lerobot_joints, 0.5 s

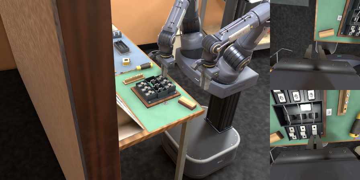R joints -60 42 -31 104 4 50 30, 382 17 930, 0 0 -100, 1 -100 0, 8. L joints 8 -1 5 114 -21 68 5, 341 289 1027, 0 0 -100, -1 -100 0, 20. Torso joints 500. Base. Camera 1146 1092 1915, -36 -67 -64, -88 48 0
{"right_j1.pos": -59.7, "right_j2.pos": 42.0, "right_j3.pos": -31.0, "right_j4.pos": 103.8, "right_j5.pos": 4.5, "right_j6.pos": 50.2, "right_j7.pos": 29.5, "right_grip.pos": 7, "left_j1.pos": 8.2, "left_j2.pos": -1.5, "left_j3.pos": 5.3, "left_j4.pos": 114.0, "left_j5.pos": -21.4, "left_j6.pos": 67.8, "left_j7.pos": 5.0, "left_grip.pos": 18, "t1.pos": 499.5, "forward.pos": 0.0, "left.pos": 0.0, "turn_left.pos": 0.0}

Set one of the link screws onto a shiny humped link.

{"right_j1.pos": -59.6, "right_j2.pos": 42.4, "right_j3.pos": -31.0, "right_j4.pos": 104.0, "right_j5.pos": 4.6, "right_j6.pos": 49.7, "right_j7.pos": 29.6, "right_grip.pos": 0, "left_j1.pos": 8.2, "left_j2.pos": -1.5, "left_j3.pos": 5.3, "left_j4.pos": 114.0, "left_j5.pos": -21.4, "left_j6.pos": 67.8, "left_j7.pos": 5.0, "left_grip.pos": 18, "t1.pos": 499.5, "forward.pos": 0.0, "left.pos": 0.0, "turn_left.pos": 0.0}
